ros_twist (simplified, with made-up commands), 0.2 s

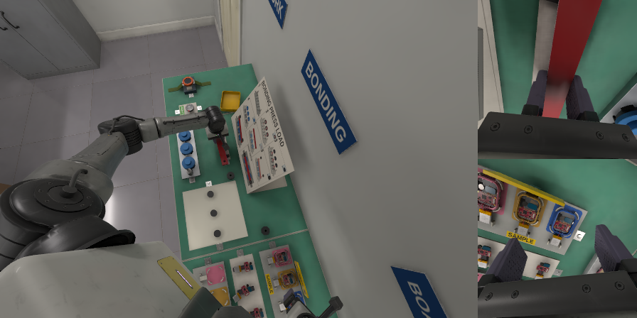R 160 -265 117, 18 -6 -98, -7 -100 5, 94. L 458 387 36, 0 0 -100, -83 56 0, 29. Base. Head 41 69. Camera 202 36 845, 27 24 -93, 65 -76 0

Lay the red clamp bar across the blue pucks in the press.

right_twist: {linear: {x: 0.000, y: 0.000, z: 0.000}, angular: {x: 0.00, y: 0.00, z: 0.00}}
right_gripper: {position: 0.094}
left_twist: {linear: {x: -0.123, y: 0.074, z: 0.103}, angular: {x: 0.00, y: -0.01, z: -0.04}}
left_gripper: {position: 0.023}
cmd_vel: {linear: {x: 0.000, y: 0.000}, angular: {z: 0.00}}
head: {pan: 0.00, tilt: 0.00}
